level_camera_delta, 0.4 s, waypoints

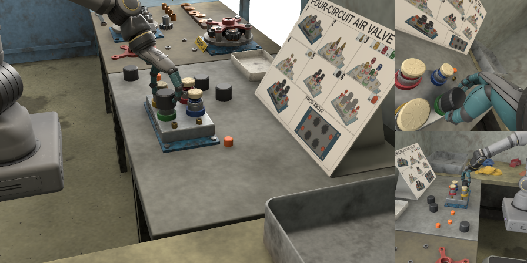R -86 459 1007, -2 100 0, 79 1 -62, 55, tips 13 6 105, 20 73 106, 5 73 106. Base. Camera 562, -1 49 87, 100 2 0

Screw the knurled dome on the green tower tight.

R501499500500411498501t500500500i500499500m500500500 B500500500
